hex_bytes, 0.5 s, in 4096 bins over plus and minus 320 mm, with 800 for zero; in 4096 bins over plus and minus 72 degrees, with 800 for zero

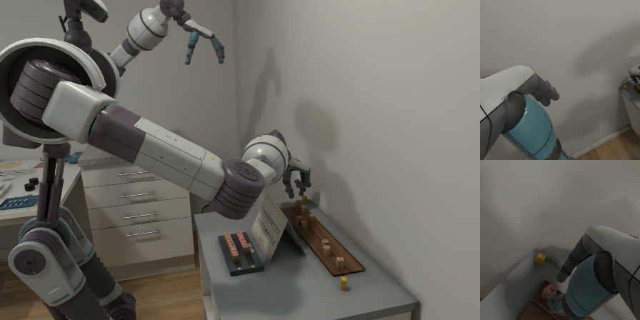R 205 544 1288, 2 100 0, 91 -2 41, 11, tips 22 36 153, 23 81 155, 8 54 93. L -152 36 1560, 0 100 0, -97 0 -22, 119, tips 21 14 152, 30 -130 154, 6 -130 154. Base. Camera 619, -1 30 95, 100 3 0

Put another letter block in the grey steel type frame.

8028048027FC806804E97800800800800800800800800800800800800800800800000800800800800800800800800800800800800
